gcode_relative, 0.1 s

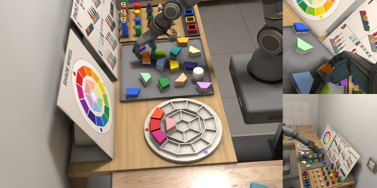R 499 -62 34, 0 0 -100, 100 2 0, 25, tips 13 21 104, 17 58 105, 3 59 105. Base. Camera 468 880 865, 5 -67 -74, -100 2 -8

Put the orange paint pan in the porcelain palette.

G91 G1 X-1.2 Y5.4 Z10.4 A0.0 B0.0 C2.5 S10.4
M100 (thumb) 0.0 -3.0 0.7
M100 (index) -0.1 1.9 0.9
